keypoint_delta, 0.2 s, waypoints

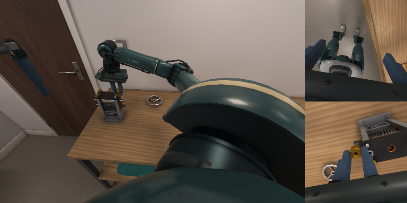R -175 357 476, 0 100 -1, -99 0 12, 21. L -242 127 130, 0 100 0, 58 0 81, 110. Base. Head -54 41. Camera 572, 0 66 75, 100 0 0

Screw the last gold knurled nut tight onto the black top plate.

R481501505485499502511499497 L500500500 B500500500 E503497
